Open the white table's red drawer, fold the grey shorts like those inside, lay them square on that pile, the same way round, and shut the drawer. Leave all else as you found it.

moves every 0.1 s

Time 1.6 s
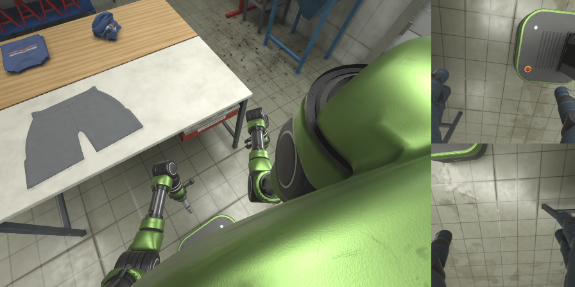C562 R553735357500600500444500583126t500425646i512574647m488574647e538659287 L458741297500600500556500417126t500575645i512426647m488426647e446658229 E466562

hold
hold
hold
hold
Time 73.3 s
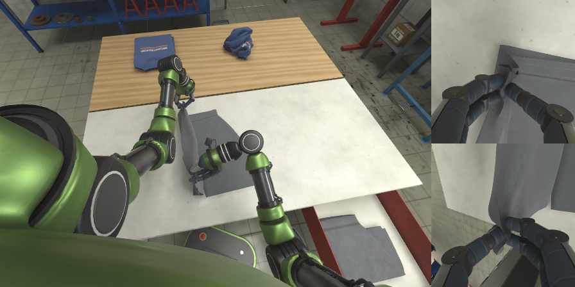C560 R482669308447583484580556524000t500497644i512510646m488508646e549659242 L458689407477597492592524531000t500511644i512493647m488494646e452640320 E520560

R525514505 L513508502
R525514505 L513508502500500502500
R524515505500500499500 L513508502500500502500
R524516505 L512508502
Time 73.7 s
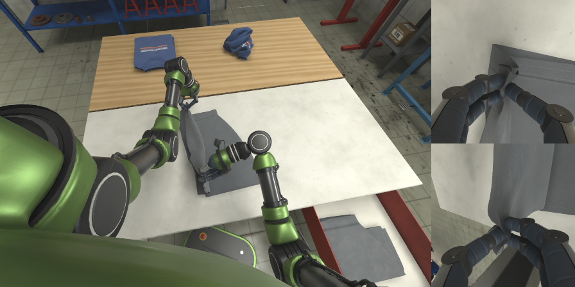C560 R490674310448584484580555524000t500497644i512510646m488508646e550659241 L462692408474596491591527531000t500511644i512493647m488494646e454639321 E520560

R523517505 L512508502499500502500
R523517505501500499500 L512508502
R523518504 L512508501
R523518504501500498500 L512507501500500501500
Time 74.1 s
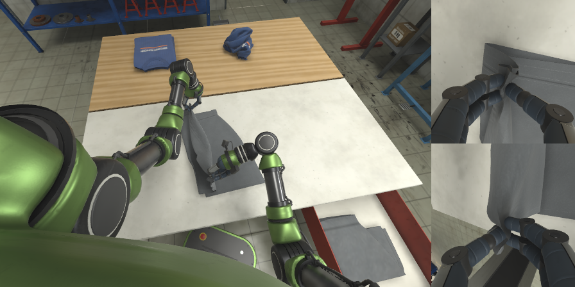C560 R497679312448584484581554524000t500497644i512510646m488508646e552659241 L466695409473596490591529530000t500511644i512493647m488494646e456637323 E520560

R523518504 L512508501
R522517505 L512507502500500502500
R522518505 L512508502
R522517505500500499500 L512508502500500502500
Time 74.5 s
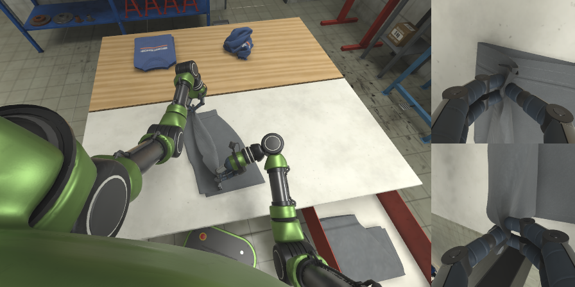C560 R504685314449585485581553524000t500497644i512510646m488508646e553659241 L469698410471595490590530530000t500511644i512493647m488494646e458636324 E520560

R522518504 L512508502
R522518505 L511507502500500501500
R522518504 L511507502500500501500
R522518505501500499500 L511507501499500501500
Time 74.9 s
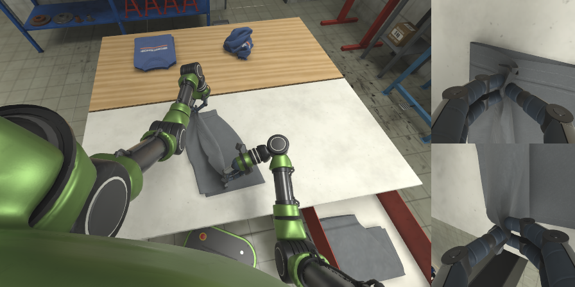C560 R510691315450585484581553524000t500497644i512510646m488508646e554659242 L472700411470595490590532530000t500511644i512493647m488494646e460634326 E520560

R522518504 L511507501499500502500
R522518504 L511507502
R522518504500500499500 L511508502
R522518505 L511508502500500501500
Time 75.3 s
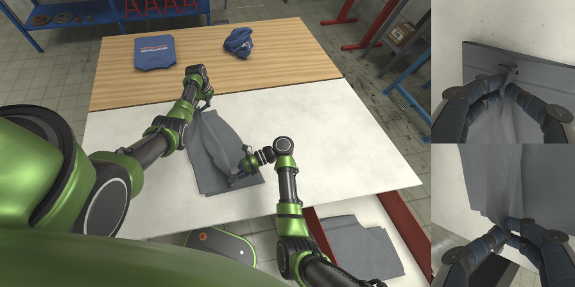C560 R518697317450585485582552525000t500497644i512510646m488508646e555659243 L476704412468594489589534530000t500511644i512493647m488494646e463631329 E520560

R522518505500501498500 L511508502
R522518504501501498500 L512508501501500502500
R522518504501502498500 L512508502
R522518504502502498500 L512509501502500502500
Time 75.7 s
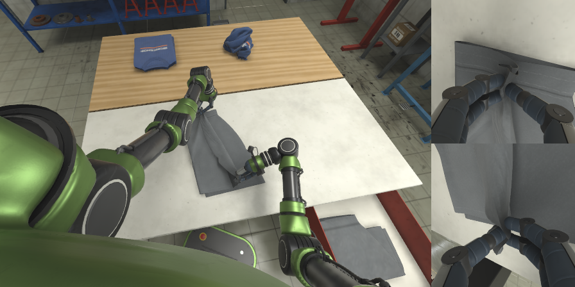C560 R525704319451586486583551524000t500496644i512510646m488508646e556658245 L480707413467594489589535530000t500511644i512493647m488494646e465628331 E520560

R522517504502503498500 L512510502502500502500
R523517505502503497500 L512510502503501502500
R523516505501503497500 L513509501504501502500
R523515505501502497500 L513509501505501501500
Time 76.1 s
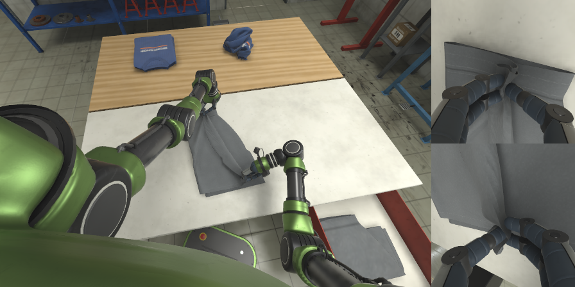C560 R532709321453588489585548522000t500496644i512510646m488508646e558658246 L484710414464593492588536531000t500511644i512493647m488494646e468624333 E520560

R522513505501502497500 L512508501505501501500
R520511504501502498500 L511507501505501501500
R517508504501502498500 L509505500505500500500
R513506502 L506504499504500500500
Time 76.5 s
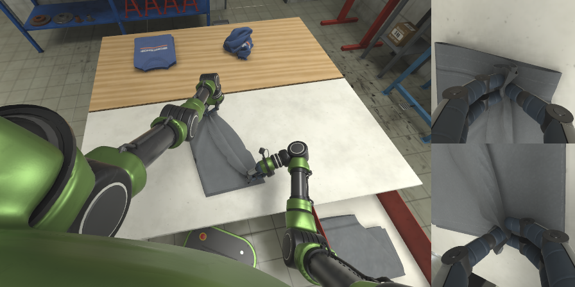C560 R539713323455589491586546520000t500496644i512510646m488508646e560657248 L487713415463593497588535532000t500511644i512493647m488493646e470624333 E520560

R508503501
hold
L501499499
hold
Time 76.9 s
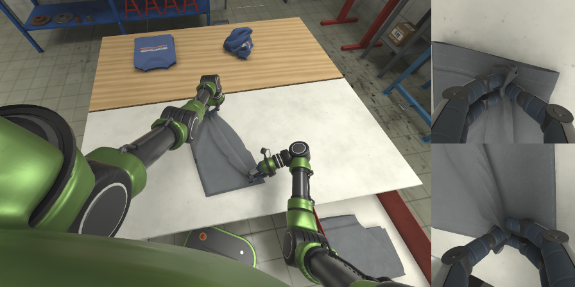C560 R540714323455589491587546520000t500496644i512510646m488508646e560657248 L488714415463593499588535533000t500511644i512493647m488493646e470625332 E520560

hold
L500498498
hold
hold
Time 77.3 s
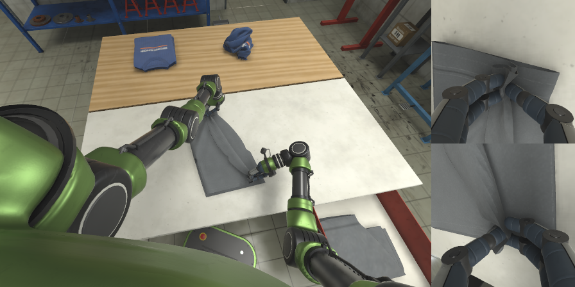C560 R540714323455589491587545520000t500496644i512510646m488508646e560657248 L488714415463593499588535532000t500511644i512493647m488493646e471625332 E520560

hold
Rt500524483i500479489m500480489 Lt500475485i500522487m500519489
R501499498t500505494i500495496m500496496 L500498498t500492494i500505495m500503496
R501498497t500481501i500513500m500515500 Lt500513500i500484499m500484500
R502497497t500473502i500520501m500522501 L501497498t500521502i500478500m500477501
R502497497t500471502i500522501m500523501 L501496498t500523503i500476501m500476501
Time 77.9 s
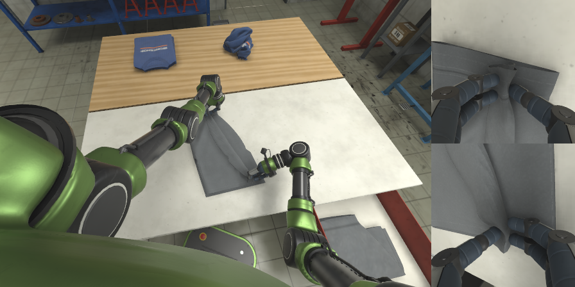C560 R540713322455589491587545520018t500483645i512518646m488518646e560657248 L488713415464593499588535533020t500520644i512483646m488482646e470625332 E520560

R502497497t500485501i500513501m500513501 L501496498t500513502i500486501m500486501
R501497498t500496500i500505500m500504500 L501496499t500504500i500495500m500495500
R501497499 L501496499
R501497500i500499500 L501496499t500499500i500501500m500501500
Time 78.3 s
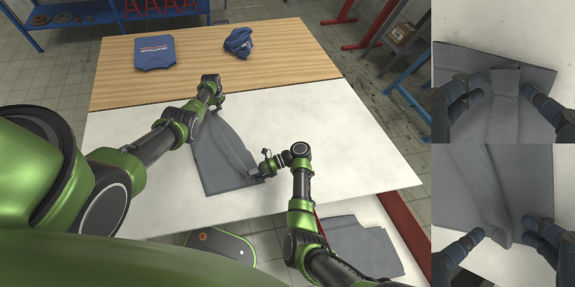C560 R541713322455589491587545520045t500468645i512531647m488531647e560657247 L488713416464593499588535532045t500532645i512469647m488469647e471625332 E520560

R501497500 L501496498
R501496500 L501496498
R501496499 L501496498
R501497499 L501496498
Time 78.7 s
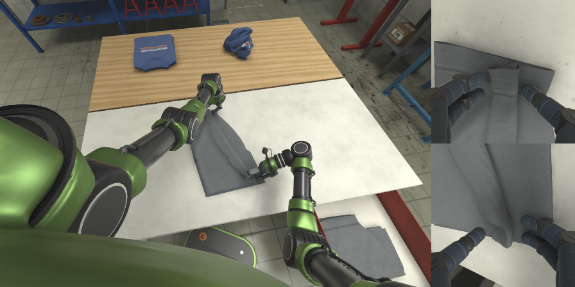C560 R541712322455589491587545520044t500469645i512530647m488530647e560657248 L489712416464593499588535533044t500531646i512470647m488470647e471625332 E520560

R501498499
hold
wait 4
L499498498
hold
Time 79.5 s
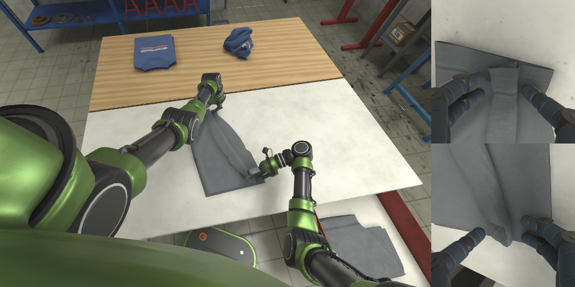C560 R541711322455589491587545520044t500469645i512530647m488530647e560657248 L489711416464593499588535532044t500531646i512470647m488470647e471626331 E520560

hold
L499498498
hold
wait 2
R500498499501500499500t500492500i500509500m500508500 L500498498500500499500t500508500i500492500m500492500
